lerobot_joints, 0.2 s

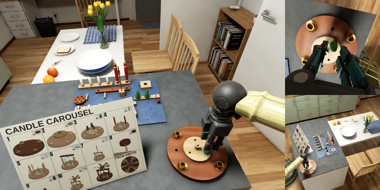R joints 139 89 30 128 83 80 -46, 500 -470 115, 1 0 -100, -100 8 -1, 33. Torso joints 741. Base. Camera 158 -214 698, 73 -3 -69, -8 -100 -4
{"j1.pos": 139.1, "j2.pos": 89.1, "j3.pos": 29.6, "j4.pos": 128.3, "j5.pos": 83.3, "j6.pos": 80.4, "j7.pos": -46.1, "grip.pos": 29, "t1.pos": 741.4, "forward.pos": 0.0, "left.pos": 0.0, "turn_left.pos": 0.0}

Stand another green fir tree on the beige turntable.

{"j1.pos": 138.6, "j2.pos": 83.1, "j3.pos": 30.1, "j4.pos": 126.7, "j5.pos": 87.1, "j6.pos": 77.6, "j7.pos": -44.3, "grip.pos": 29, "t1.pos": 741.6, "forward.pos": -0.1, "left.pos": 0.0, "turn_left.pos": 0.0}
